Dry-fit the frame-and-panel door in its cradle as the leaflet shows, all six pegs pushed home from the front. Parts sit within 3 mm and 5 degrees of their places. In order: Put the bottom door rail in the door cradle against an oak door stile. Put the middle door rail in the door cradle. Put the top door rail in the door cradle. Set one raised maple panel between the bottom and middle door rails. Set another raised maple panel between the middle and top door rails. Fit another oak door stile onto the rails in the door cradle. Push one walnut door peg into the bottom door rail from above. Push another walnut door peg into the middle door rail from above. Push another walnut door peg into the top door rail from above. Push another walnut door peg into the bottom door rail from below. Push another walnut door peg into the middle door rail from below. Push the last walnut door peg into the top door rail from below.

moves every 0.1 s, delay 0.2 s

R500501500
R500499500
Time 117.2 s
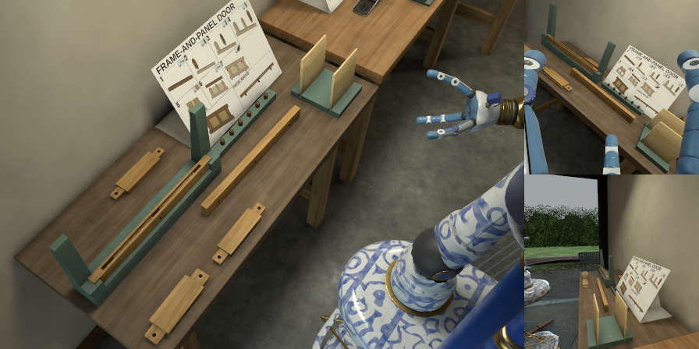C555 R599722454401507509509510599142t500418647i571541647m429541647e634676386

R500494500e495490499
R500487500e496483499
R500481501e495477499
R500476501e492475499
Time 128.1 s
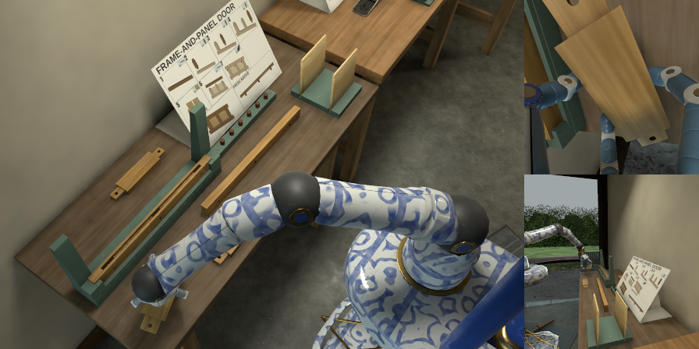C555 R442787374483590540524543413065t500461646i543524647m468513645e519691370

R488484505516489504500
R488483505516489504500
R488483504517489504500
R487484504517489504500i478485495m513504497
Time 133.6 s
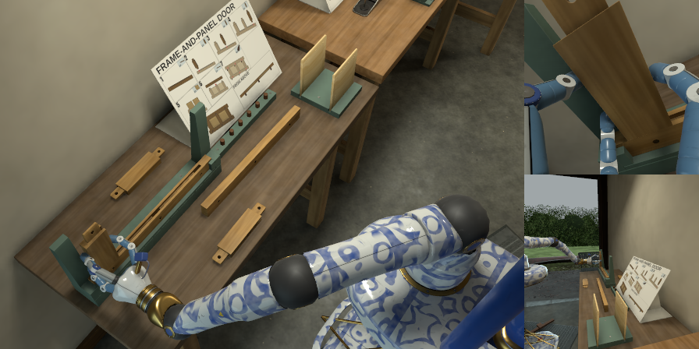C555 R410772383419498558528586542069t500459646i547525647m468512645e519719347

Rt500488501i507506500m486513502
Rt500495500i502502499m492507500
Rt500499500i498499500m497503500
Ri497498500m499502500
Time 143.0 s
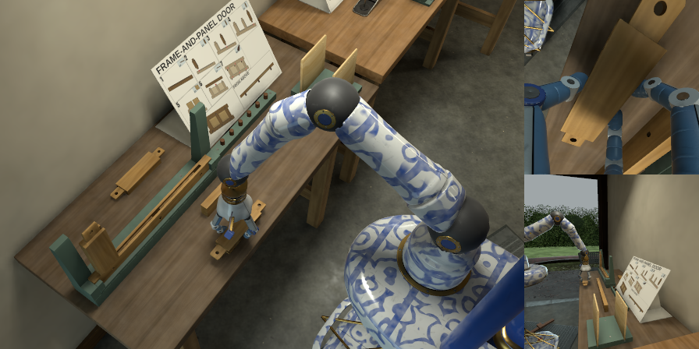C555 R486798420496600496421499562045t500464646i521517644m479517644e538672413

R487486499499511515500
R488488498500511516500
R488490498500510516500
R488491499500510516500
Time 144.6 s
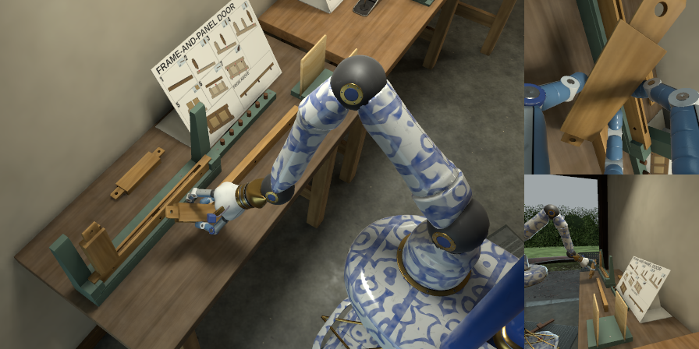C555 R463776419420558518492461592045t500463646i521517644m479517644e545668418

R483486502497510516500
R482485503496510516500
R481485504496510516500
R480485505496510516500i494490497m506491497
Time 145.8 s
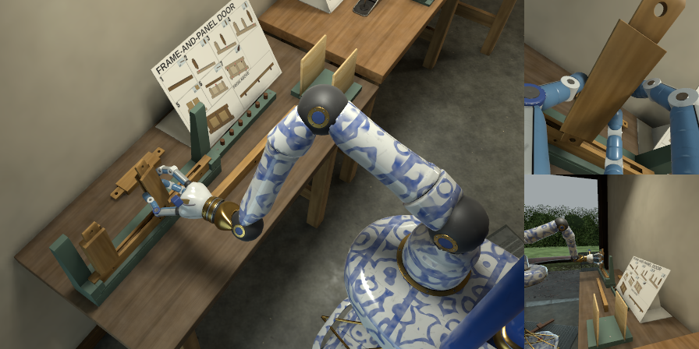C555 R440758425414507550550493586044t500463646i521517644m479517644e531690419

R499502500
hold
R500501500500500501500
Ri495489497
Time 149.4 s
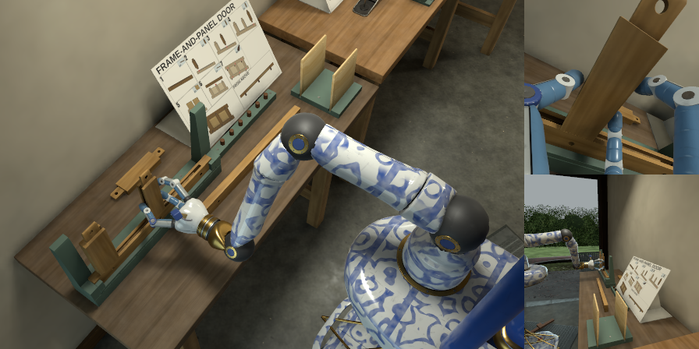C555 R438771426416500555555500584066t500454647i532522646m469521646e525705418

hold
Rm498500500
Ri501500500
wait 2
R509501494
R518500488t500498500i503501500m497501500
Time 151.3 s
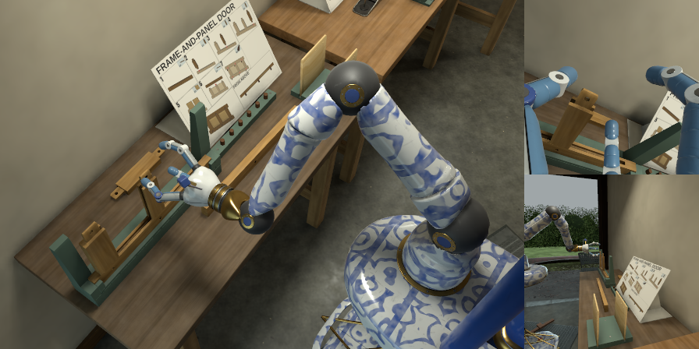C555 R448729421416506554554500584083t500451647i543525647m457525646e547664414

R495470501502501503500
R496478500502500502500
R498489500
R499497500
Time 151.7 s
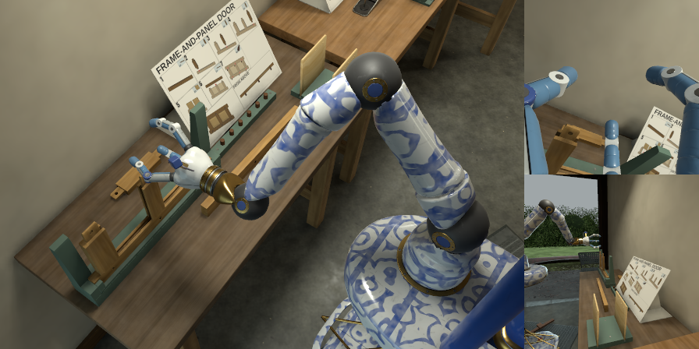C555 R446713421416501554554500584083t500451647i543525647m457525646e552658410

hold
hold
R500502501
B502505500
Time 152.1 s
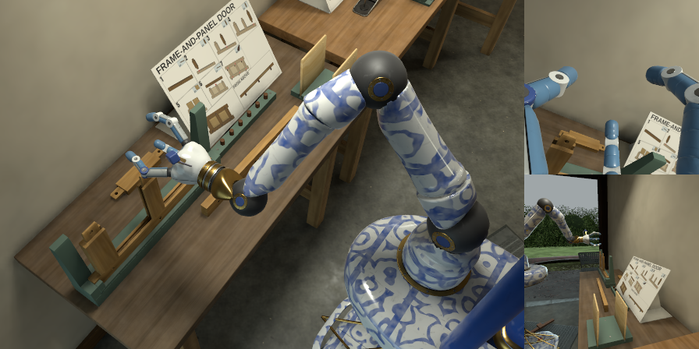C555 R445711421416500554554499584083t500451647i543525647m457525646e552657410

B507513500
B512522500
B516530500
B520538500
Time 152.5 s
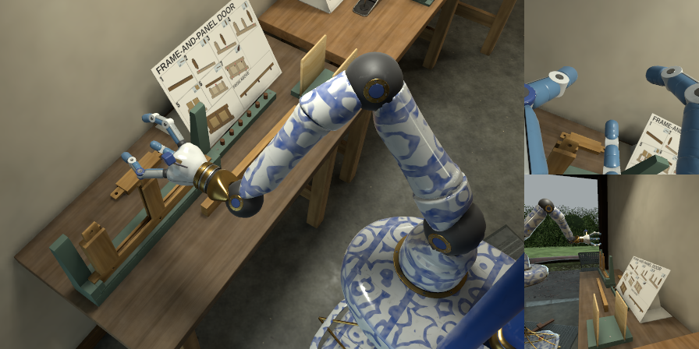C555 R440711419416500554554499584083t500451647i543525647m457525646e547657408

B524545501
B527552501
B529556500
B531559500
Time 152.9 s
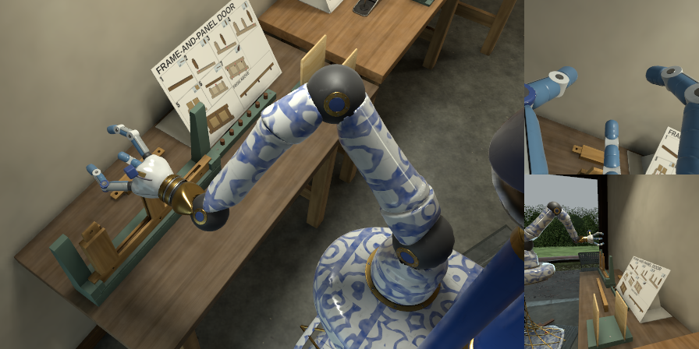C555 R421711410416500554554499584083t500451647i543525647m457525646e528657399

B532561500
B532562500
B532561501
B531559501
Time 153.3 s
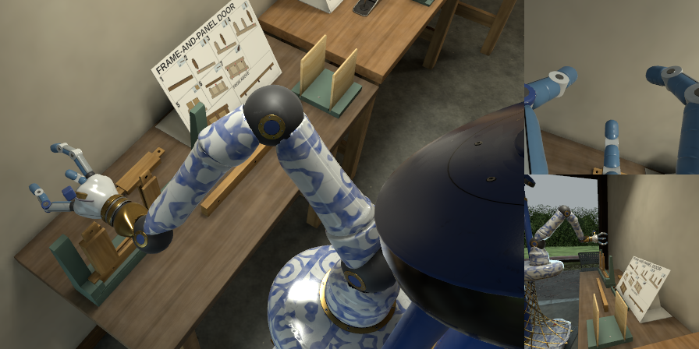C555 R395711397416500554554499584083t500451647i543525647m457525646e502657387

B528555500
B525549500
B522542500
B519535500
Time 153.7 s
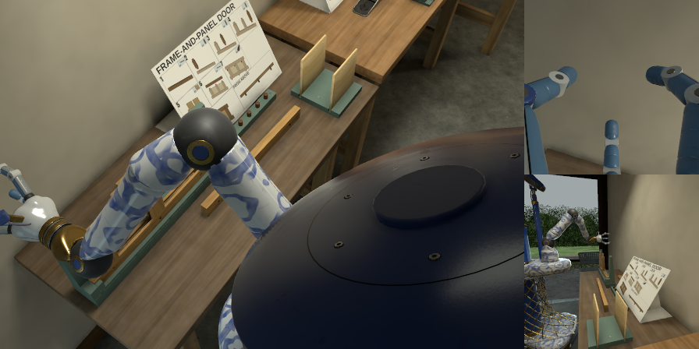C555 R371711386416500554554499584083t500451647i543525647m457525646e478657376

B514527500
B509518501
B504508500
hold
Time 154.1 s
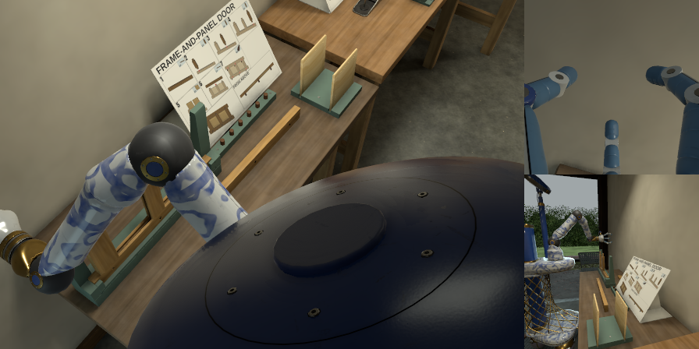C555 R358711380416500554554499584083t500451647i543525647m457525646e466657370

hold
hold
hold
hold
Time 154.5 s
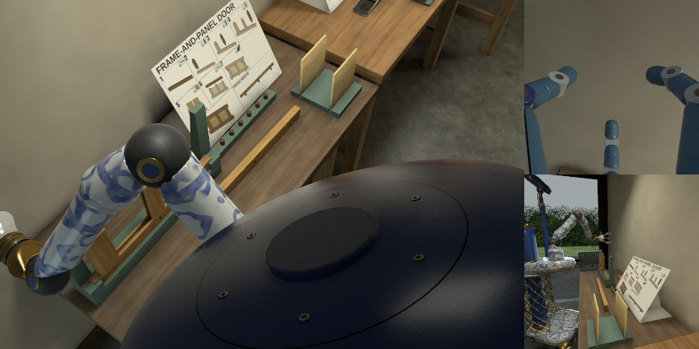C555 R358711380416500554554499584083t500451647i543525647m457525646e465657370

R504506506496501500500
R507512513491501499500
R511516520487502498500
R513518524484502498500
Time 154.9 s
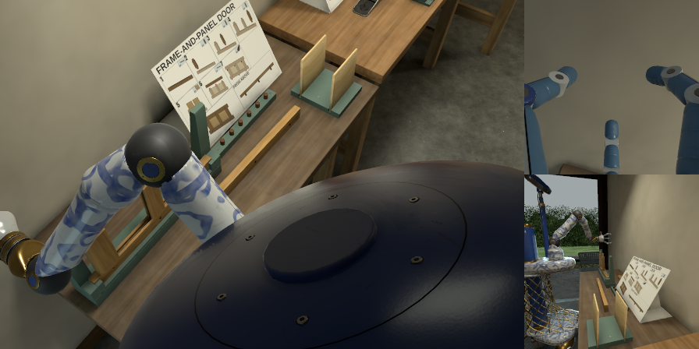C555 R360713383416503555555504583083t500451647i543525647m457525646e466657371

R515520526482502497500
R517521527481503496500
R517521527481503496500
R517521527481504496500
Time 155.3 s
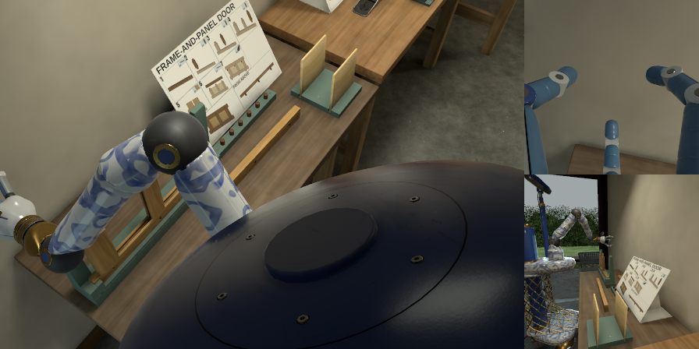C555 R366721393419520555558522578084t500451647i543525647m457525646e474655376

R517521527482504496500
R518520527482504495500
R518521527481505495500
R519521528481506495500
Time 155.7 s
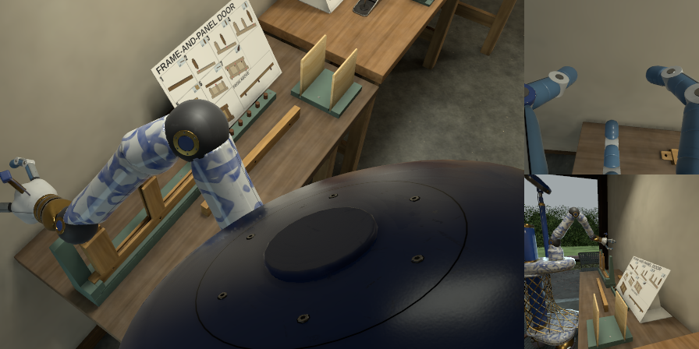C555 R373730405424539551564538566084t500451647i543525647m457525646e481654380

R519522529482506495500
R520523529483506495500
R520524529483507494500
R520524528483508494500e502496495
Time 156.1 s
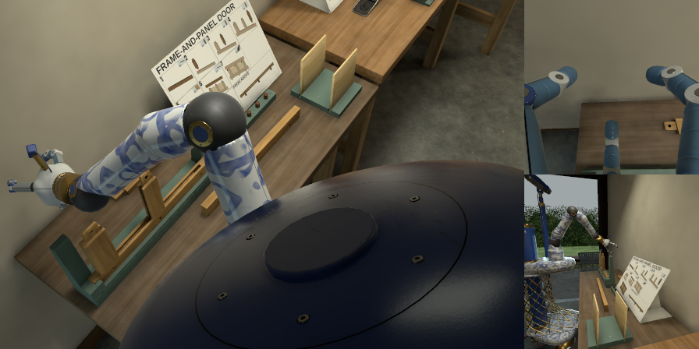C555 R381740416431557545572549549084t500451647i543525647m457525646e487654384

R517520523486507495500e497496492
R515518519490506496500e492494487
R513516516492505496500e486493482
R512516517492505497500e490497489
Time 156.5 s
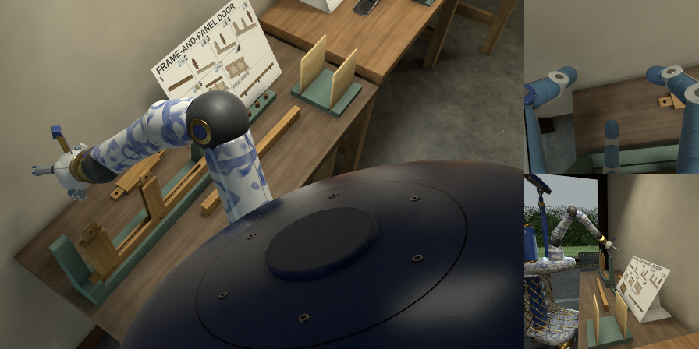C555 R389748427440570538580552530084t500451647i543525647m457525646e486654384

R514519519491506496500e506507513
R517525520490508495500e521518535
R520527522488509494500e528525543
R521528527487510494500e525530540
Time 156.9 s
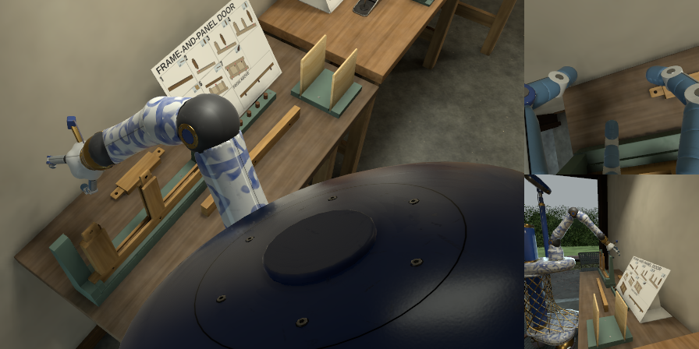C555 R393754434446577534584550519084t500451647i543525647m457525646e484656384

R522530529486511493500
R522531531487512492500
R522531530488513492500
R520531528488513492500
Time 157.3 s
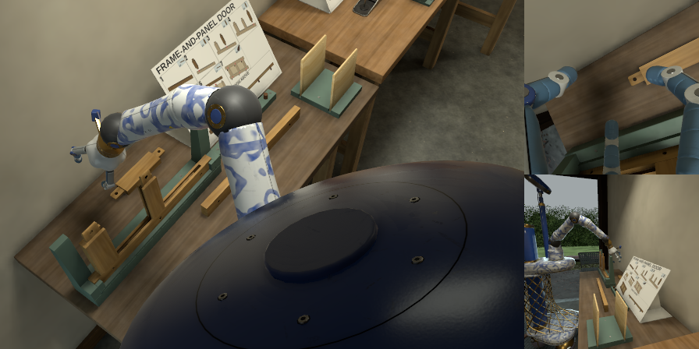C555 R404768447461589524591542493084t500451647i543525647m457525646e493673404

R519531527489513491500
R518531526490514491500
R515530523491514490500
R513529520491513490500
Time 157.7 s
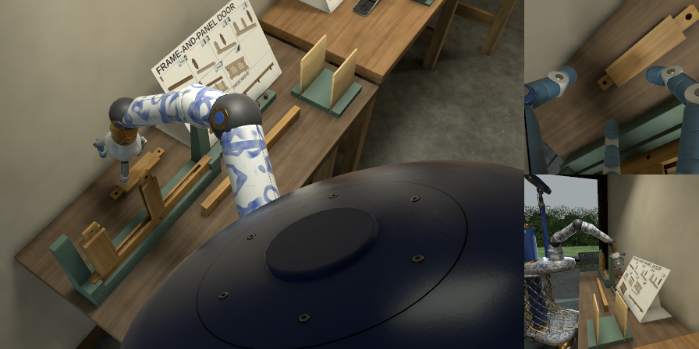C555 R412780458476596514591527469084t500451647i543525647m457525646e491687412

R510527516492513489500
R507524511493512490500
R503519507495510491500
R502514504496508493500
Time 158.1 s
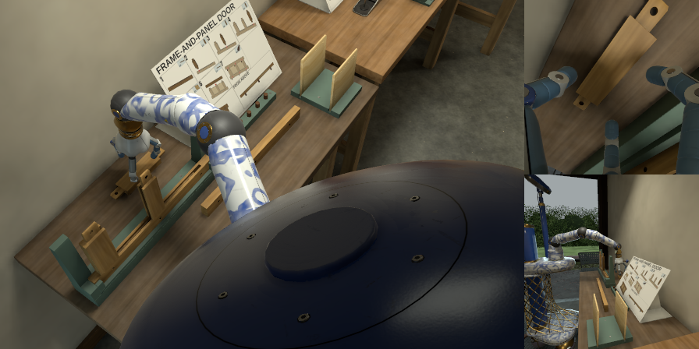C555 R417792465492600504586509450084t500451647i543525647m457525646e481703414

R500509502498505495500
hold
R500502500500500499500
hold
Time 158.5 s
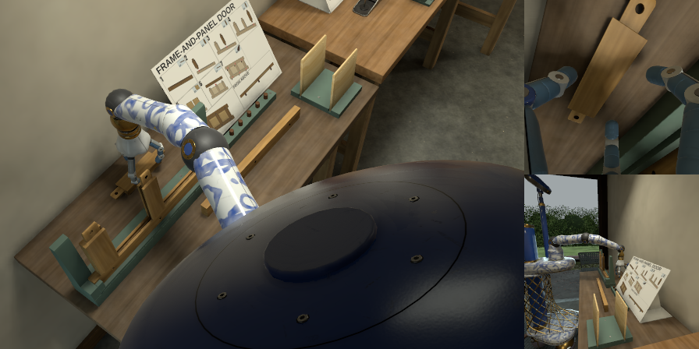C555 R418796466500600500582500443084t500451647i543525647m457525646e475711413

hold
B500502500
B499505500
B499506500
hold
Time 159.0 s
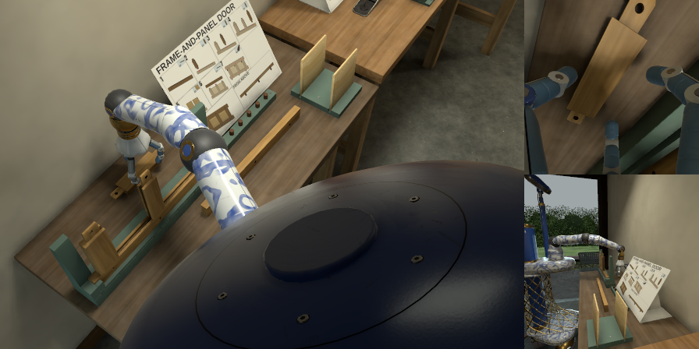C555 R418796466500600500583500444084t500451647i543525647m457525646e474711412

R500501501
hold
hold
hold
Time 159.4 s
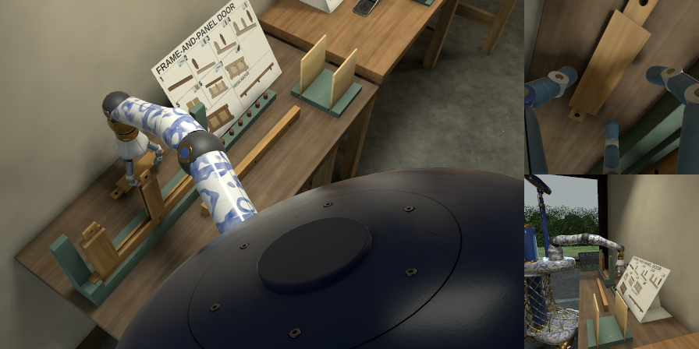C555 R417796465500600500583500444084t500451647i543525647m457525646e474711411

hold
R500511503501500502500
R499522505501500503500t500503500i497499500m502498500
R499526504501499502500t500508500i493496500m507496500
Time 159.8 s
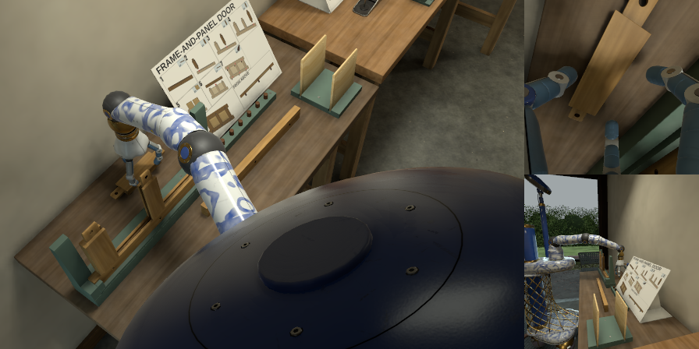C555 R417795464500600500583500444084t500451647i543525647m457525646e474711411

R499524502t500512500i490494500m510494500
R500515500t500512500i490494500m510494500
Rt500512500i489494500m510494500
Rt500500499i490494500m510494500
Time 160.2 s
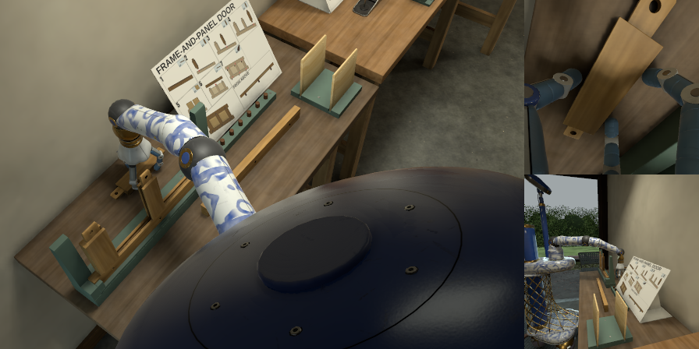C555 R417805466497600501583503444066t500460647i536520647m464521647e473718411

Rt500505498i495496498m504497498
Rt500512496i492493496m508493496
Rt500518495i490491495m510492495
hold
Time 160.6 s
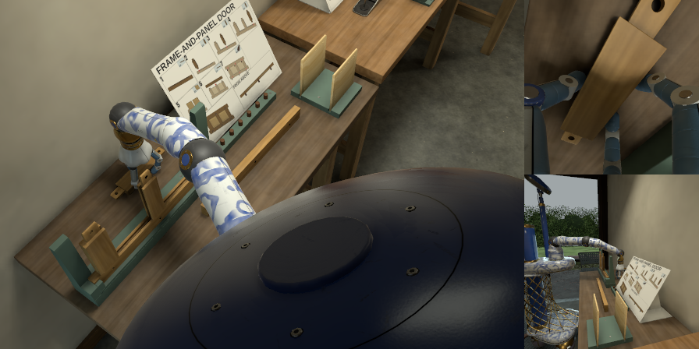C555 R417806466497600501583503444055t500461647i528518647m471518646e473718411

Rt500516496i488490495m512490496
Rm510490496
Ri491489496m508490497
Ri496490498m504490498
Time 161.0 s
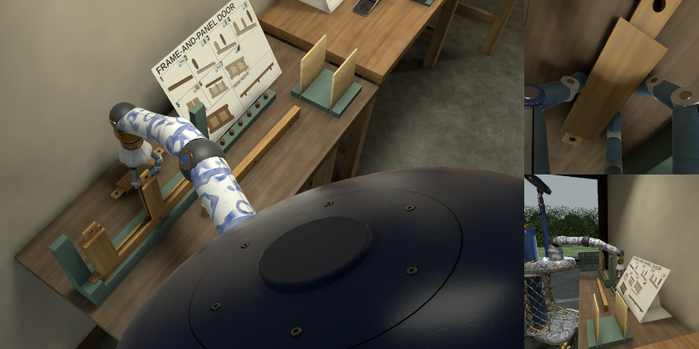C555 R417806466497600501583503444047t500463646i523518645m477518644e473718411

hold
R500500500i496489497m504489497
R500492500501499500500
R500483501502497501500i497488497m503488497
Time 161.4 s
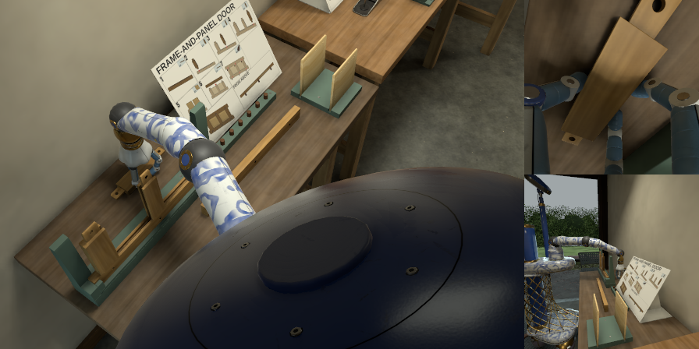C555 R417806466497600501583503444046t500463646i521518645m478518645e474718411

R499478502504492503500i493491497m507491497
R500477503507488504500
R500477503508485504500
R501477503509484505500
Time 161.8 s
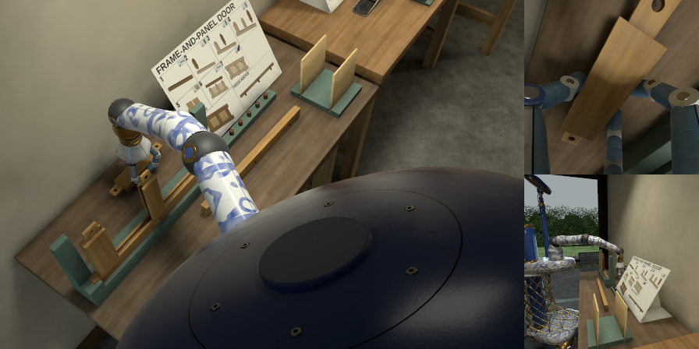C555 R417799467494600506587508451046t500463647i521517644m478517645e478708413

R501477503509484506500
R502477502509484506500
R503478501509485506500
R505479500510485506500
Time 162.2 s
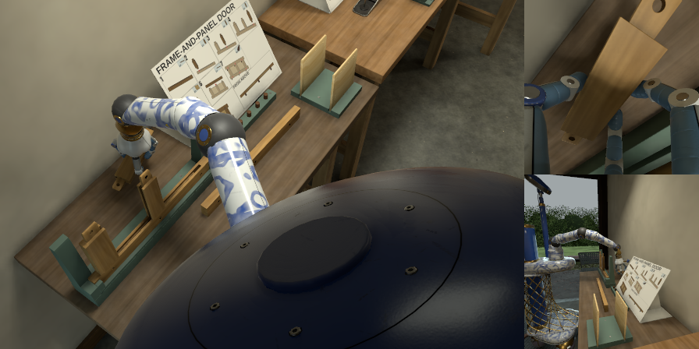C555 R417788468484597517595520474045t500463647i521518644m479518645e488696413

R507479498511486507500
R509479496511486507500
R510480495512487506500i495490497
R512482494513487505500
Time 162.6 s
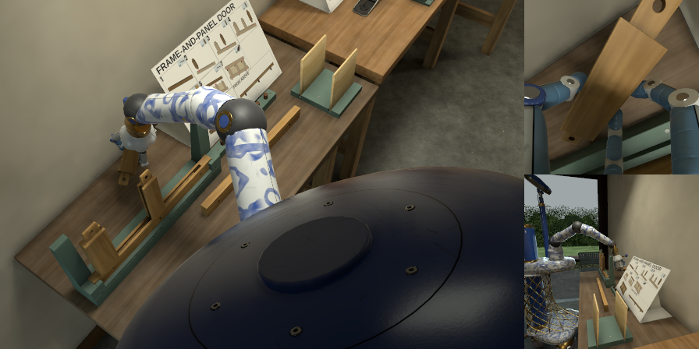C555 R419779468471592527595530499045t500463647i520518644m479518645e498684411

R513483492514488505500
R514484491514489505500
R513489491512491504500
R511496488508493503500i495489496m505490496e461464461
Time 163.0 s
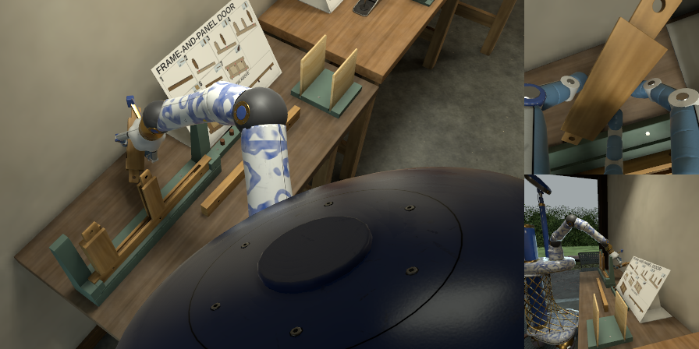C555 R423771466460584537591535520045t500463647i521518644m479518645e503674406

R510495490507495503500e455471459
R512491492511495503500e467479465
R519490491514494503500
R522489491517493504500
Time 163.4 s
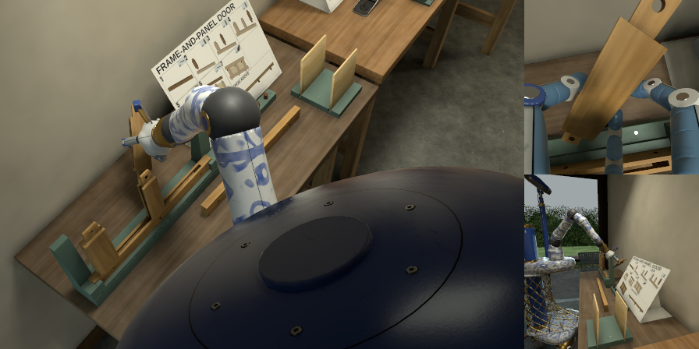C555 R428766462450574545586536537045t500463647i521518644m479517644e486659388

R523490490518493504500
R524491491518493504500
R525493492517494504500
R526495493518494504500
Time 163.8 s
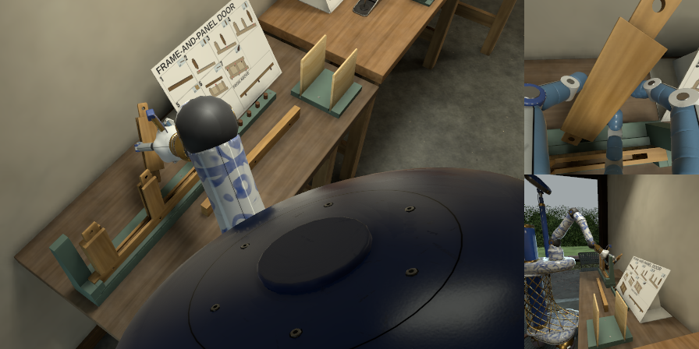C555 R437760458441559555579529554045t500463647i521518644m479518644e483656383

R526496494518494504500
R526498496518494504500
R526500499518494505500
R525502503517493506500
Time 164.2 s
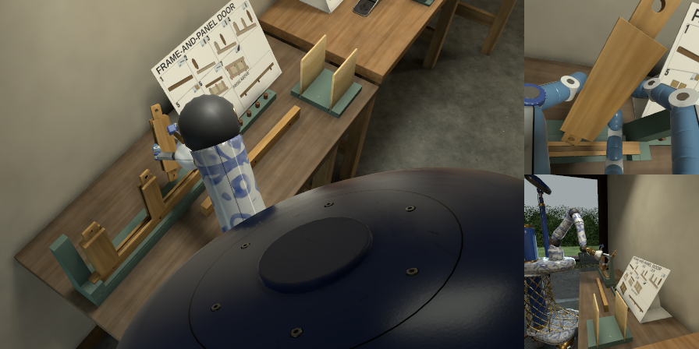C555 R448756456433539563573518566045t500463647i520518644m479517644e484659388

R524504507516492506500i496489497m504490497
R522506509515492507500
R517508510514492508500
R512509509511492508500
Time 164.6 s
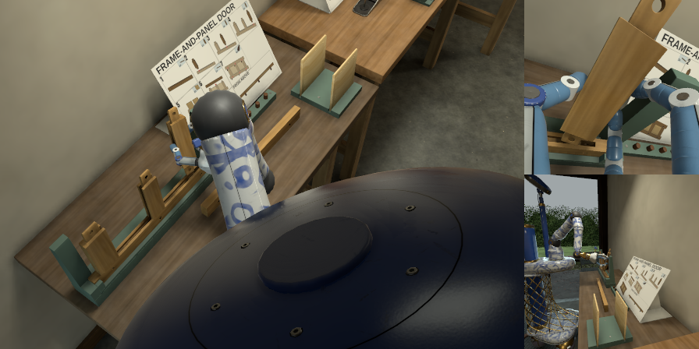C555 R458756458425518564565505576045t500463647i521517644m479517644e489671401

R507508506507492507500
R503506502503494505500
hold
hold
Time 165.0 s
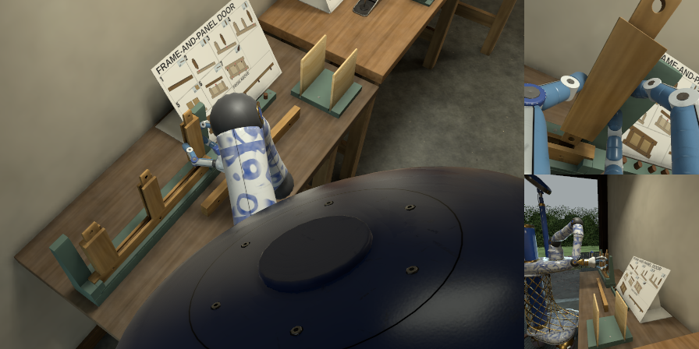C555 R463758461417502556556500583045t500463647i521517644m479517644e494683409

R500501500501500500500
hold
hold
R499505501
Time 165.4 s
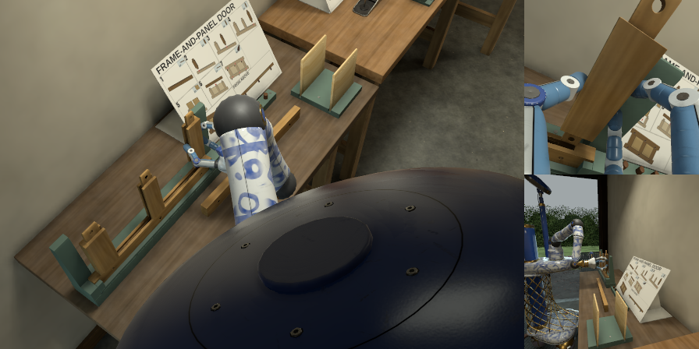C555 R463758461416500555555500584045t500463647i521517644m479517644e494684410

R499508502501499501500
R499509502
R499507501i496488497m504489498
R499505500
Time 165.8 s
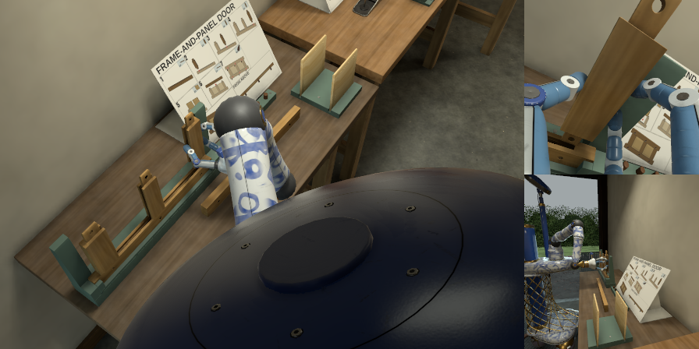C555 R462760461416499554554500584045t500463647i521517644m479517644e494686411

hold
hold
hold
R500503499499499499500
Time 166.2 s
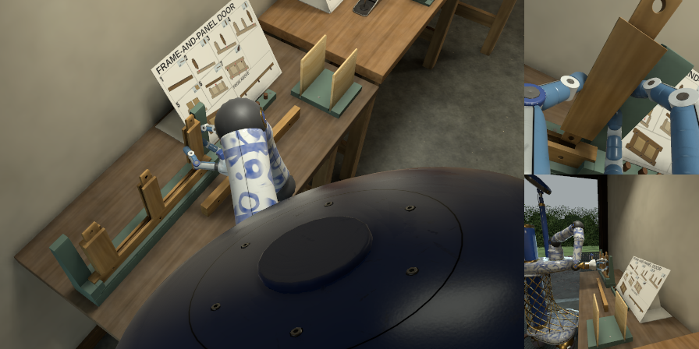C555 R462761461416499554554500584045t500463647i521517644m479517645e494687411

R501505499
R501506500
R500506500
R500507500
R500509500
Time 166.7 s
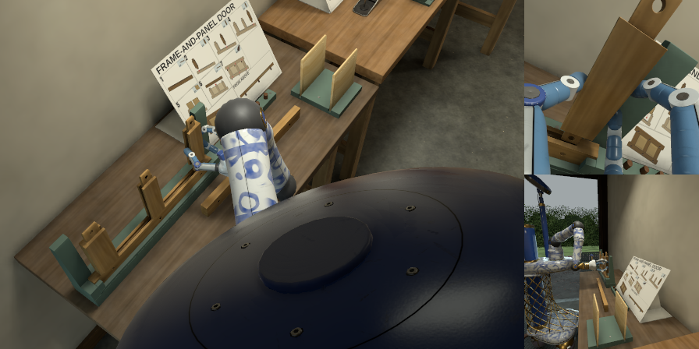C555 R462763461416500554554500584045t500463647i521517644m479517645e494689412

R500511500e504499501
R500512500e507498501
R500513500e509500502
R500512500e507499501
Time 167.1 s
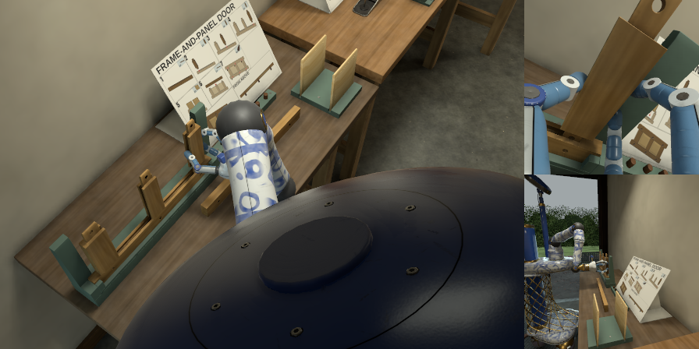C555 R462766461416500554554500584045t500463647i521517644m479517645e496692414

R500510500t500517495i497488497e504498500
R500508500e503499500
R500505500
Ri494491497m506492497
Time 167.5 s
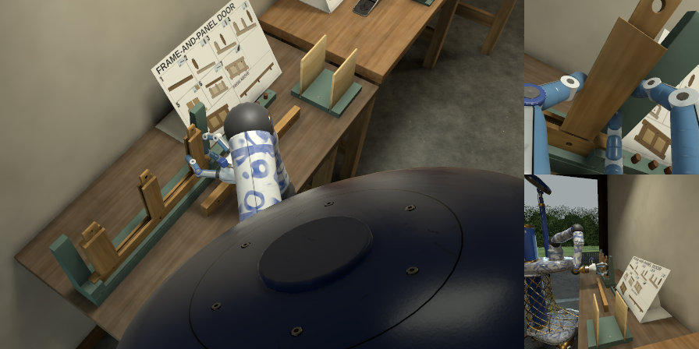C555 R462771461416500554554500584045t500463647i521517644m479517645e498695415

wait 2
R501503500500500499500t500508498i497495498m502495498
Rt500499500i500499500m500499500
Rt500499500i501500500m499500500
Rt500499500i502500500m498500500
Rt500499500i502501500m497501500
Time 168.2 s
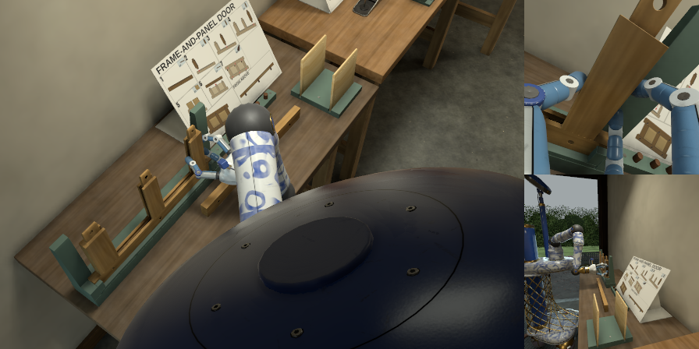C555 R462771461416500554554500584048t500461647i522518644m480518644e498695415

R500501500t500498500i503501500m496501500
Rt500492499i513504501m485505501
Rt500491500i515504502m484505502
Rt500495500m487503502
